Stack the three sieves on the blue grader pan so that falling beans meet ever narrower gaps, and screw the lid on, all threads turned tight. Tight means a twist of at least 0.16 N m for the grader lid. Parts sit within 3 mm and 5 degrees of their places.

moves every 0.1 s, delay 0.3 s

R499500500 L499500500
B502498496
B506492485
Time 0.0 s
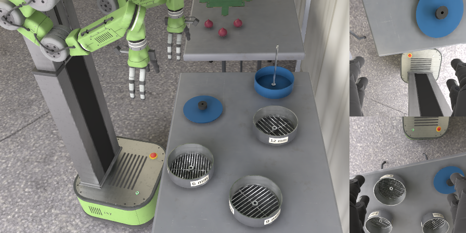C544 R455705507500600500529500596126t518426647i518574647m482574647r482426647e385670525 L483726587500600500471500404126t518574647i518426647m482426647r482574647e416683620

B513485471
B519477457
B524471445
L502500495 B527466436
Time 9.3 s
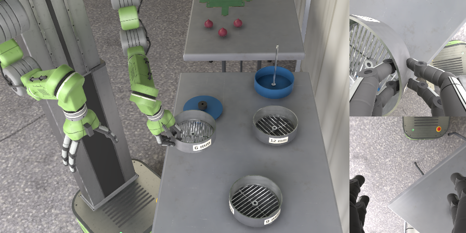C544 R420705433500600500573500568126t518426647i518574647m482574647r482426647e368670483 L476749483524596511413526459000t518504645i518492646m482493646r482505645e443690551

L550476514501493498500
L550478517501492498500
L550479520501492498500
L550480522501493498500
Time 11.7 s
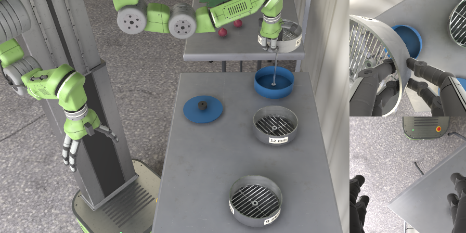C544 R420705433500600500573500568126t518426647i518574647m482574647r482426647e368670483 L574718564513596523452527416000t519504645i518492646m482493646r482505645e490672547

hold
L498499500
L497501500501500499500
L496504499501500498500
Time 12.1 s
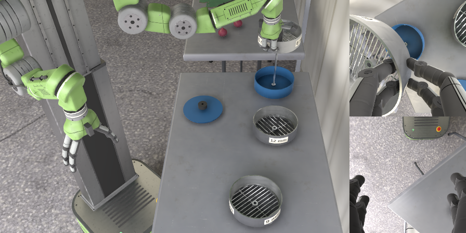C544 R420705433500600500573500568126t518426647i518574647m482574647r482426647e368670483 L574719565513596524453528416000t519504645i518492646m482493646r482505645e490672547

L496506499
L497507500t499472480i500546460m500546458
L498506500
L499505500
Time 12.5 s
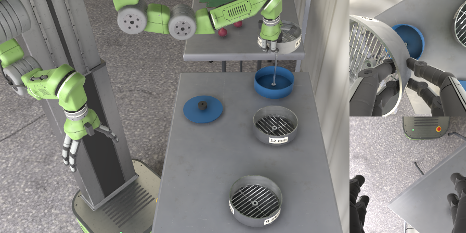C544 R420705433500600500573500568126t518426647i518574647m482574647r482426647e368670483 L574721565514596524453528416000t519504645i518492646m482493646r482505645e489673547

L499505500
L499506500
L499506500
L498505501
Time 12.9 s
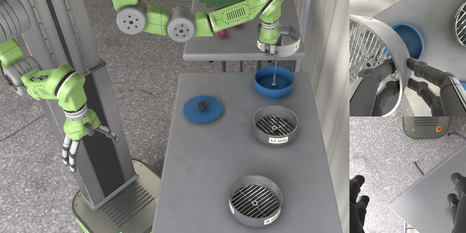C544 R420705433500600500573500568126t518426647i518574647m482574647r482426647e368670483 L574724564515596524453528416000t518504645i518492646m482493646r482505645e488675547

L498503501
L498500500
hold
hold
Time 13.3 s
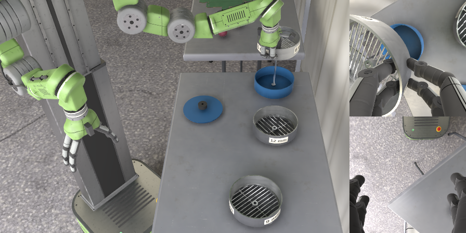C544 R420705433500600500573500568126t518426647i518574647m482574647r482426647e368670483 L574728565515596524453528416000t518504645i518492646m482493646r482505645e488676547

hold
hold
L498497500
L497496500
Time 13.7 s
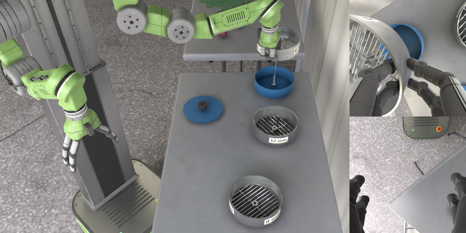C544 R420705433500600500573500568126t518426647i518574647m482574647r482426647e368670483 L574728565515596524453528416000t518504645i518492646m482493646r482505645e488676547

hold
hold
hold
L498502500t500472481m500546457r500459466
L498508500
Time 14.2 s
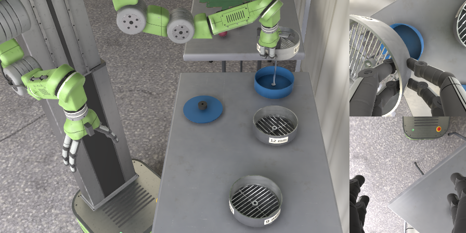C544 R420705433500600500573500568126t518426647i518574647m482574647r482426647e368670483 L574728565515596524453528416000t518504645i518492646m482493646r482505645e487676547

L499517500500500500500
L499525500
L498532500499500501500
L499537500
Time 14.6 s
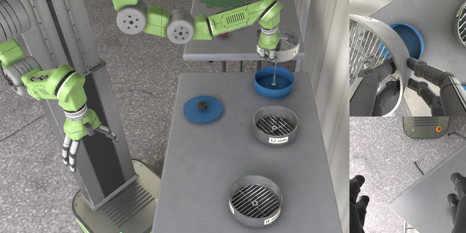C544 R420705433500600500573500568126t518426647i518574647m482574647r482426647e368670483 L574732565514596524453528416000t519504645i518492646m482493646r482505645e488678547

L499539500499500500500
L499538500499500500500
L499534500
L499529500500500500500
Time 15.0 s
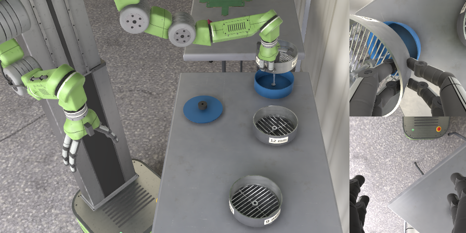C544 R420705433500600500573500568126t518426647i518574647m482574647r482426647e368670483 L574746565513597523452526416000t519504645i518492646m482493646r482505645e488680548

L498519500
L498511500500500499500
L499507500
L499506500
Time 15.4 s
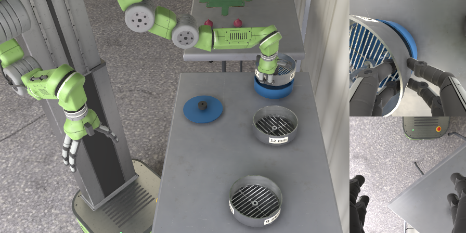C544 R420705433500600500573500568126t518426647i518574647m482574647r482426647e368670483 L574761565511597521452524416000t519504645i518492646m482493646r482505645e491683548

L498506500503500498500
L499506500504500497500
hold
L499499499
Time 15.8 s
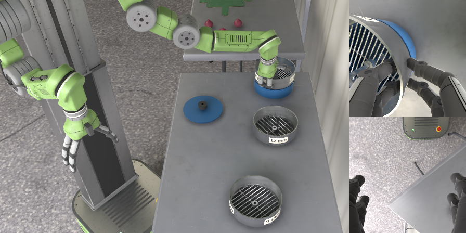C544 R420705433500600500573500568126t518426647i518574647m482574647r482426647e368670483 L574765565512597522452525416000t519504645i518492646m482493646r482505645e492684548

L499498499501500499500
L499498500
L499499500500500500500t499478487i501538473m501538470r501466477
Lt500492496i500515493m500515492r500487494
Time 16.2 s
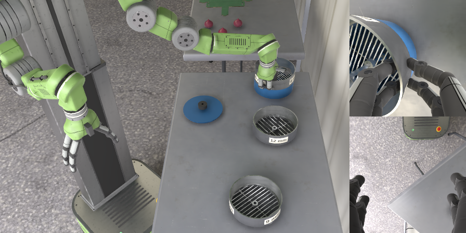C544 R420705433500600500573500568126t518426647i518574647m482574647r482426647e368670483 L574767565513596524453527416000t519504645i518492646m482493646r482505645e491684547

L498500500t500501500i500500501m500500501r500501500
Lt500501500i500499500m500499500r500501500
L498498501t500501500i500499500m500499500r500501500
L498493501t500502500i500499499m500499499r500502500
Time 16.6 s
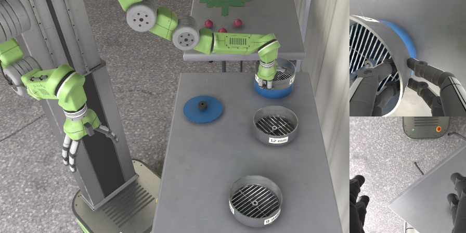C544 R420705433500600500573500568126t518426647i518574647m482574647r482426647e368670483 L574767565513596523453527416000t519505646i518491647m482492646r482506646e491684547

L499485500t500506500i500495499m500495499r500506500
L499471499500499500500t500513500i500489499m500489499r500513500
L496461495500497500500i500490500m500490500r500511500
L489465479497492501500i500494501r500507501
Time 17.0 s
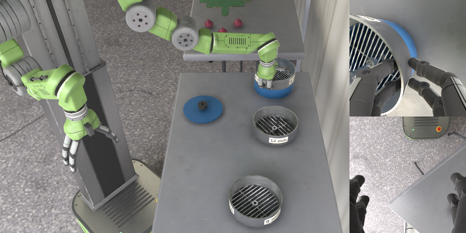C544 R420705433500600500573500568126t518426647i518574647m482574647r482426647e368670483 L574765565513596524453527416003t519508646i518489647m482490647r482509646e491684547

L481477462495486503500
L478487452494483504500
L477492449494482503500t500500501
L476496448493482502500
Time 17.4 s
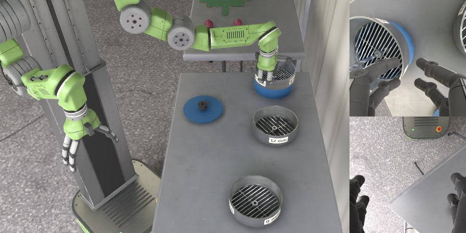C544 R420705433500600500573500568126t518426647i518574647m482574647r482426647e368670483 L570750556510597521462523410025t519520646i518479647m482480646r482520647e487683545

L475498449493483502500
L474499449493483502500
L475499449493483501500
L476500449492483501500
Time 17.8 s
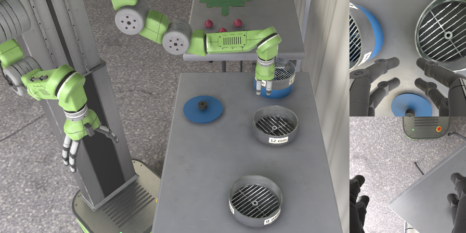C544 R420705433500600500573500568126t518426647i518574647m482574647r482426647e368670483 L561748533503599514486514402025t519520647i518479647m482480646r482520647e483683539

L475501449492483501500
L475502449493482500500
L476503450493482499500
L476503450493483498500
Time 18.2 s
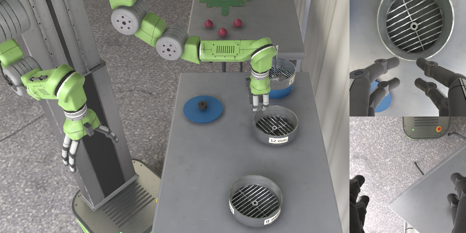C544 R420705433500600500573500568126t518426647i518574647m482574647r482426647e368670483 L552749510500600504512504401025t519520647i518479647m482480646r482520647e479686534

L475503450493484498500
L475504450493483498500
L476505450493483498500
L476506450493483497500
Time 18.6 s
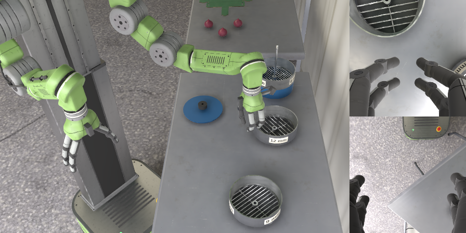C544 R420705433500600500573500568126t518426647i518574647m482574647r482426647e368670483 L542750488503600495536494407025t519520647i518479647m482480646r482520647e474689529

L476507450493483496500
L476509451493483496500
L476512452494483496500
L478514456495484496500
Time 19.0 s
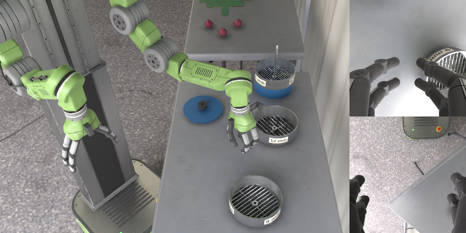C544 R420705433500600500573500568126t518426647i518574647m482574647r482426647e368670483 L534753468509599488556486418025t519520647i518479647m482480646r482520647e470691526

L482517462495486496500
L489516476496490496500
L495513489497494498500
L498507497498497499500
